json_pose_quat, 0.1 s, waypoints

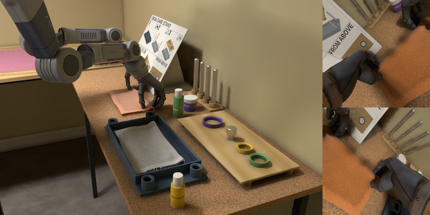R 508 42 20, -14 -3 -99, 98 16 -14, 28, tips 15 26 125, 21 68 125, 4 68 125, -13 68 122, -28 70 109. L 515 236 20, -14 4 -99, -96 25 14, 27, tips 15 -26 125, 21 -68 125, 4 -68 125, -12 -68 122, -28 -69 109. Base. Camera 131 -1024 521, 34 85 -41, 93 -37 -1
{"right": {"position": [0.508, 0.042, 0.020], "rotation": [0.044, -0.647, -0.760, 0.054], "gripper": 0.028, "thumb": [0.015, 0.026, 0.125], "index": [0.021, 0.068, 0.125], "middle": [0.004, 0.068, 0.125], "ring": [-0.013, 0.068, 0.122], "little": [-0.028, 0.070, 0.109]}, "left": {"position": [0.515, 0.236, 0.020], "rotation": [0.043, 0.610, -0.789, -0.057], "gripper": 0.027, "thumb": [0.015, -0.026, 0.125], "index": [0.021, -0.068, 0.125], "middle": [0.004, -0.068, 0.125], "ring": [-0.012, -0.068, 0.122], "little": [-0.028, -0.069, 0.109]}, "base": [0.000, 0.000, 0.000]}

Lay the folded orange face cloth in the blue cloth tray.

{"right": {"position": [0.506, 0.042, 0.019], "gripper": 0.020, "thumb": [0.015, 0.031, 0.125], "index": [0.021, 0.064, 0.125], "middle": [0.004, 0.063, 0.125], "ring": [-0.013, 0.063, 0.122], "little": [-0.028, 0.065, 0.109]}, "left": {"position": [0.515, 0.237, 0.020], "rotation": [0.043, 0.611, -0.789, -0.057], "gripper": 0.019, "thumb": [0.015, -0.031, 0.125], "index": [0.021, -0.063, 0.125], "middle": [0.004, -0.063, 0.125], "ring": [-0.012, -0.063, 0.122], "little": [-0.028, -0.064, 0.109]}}
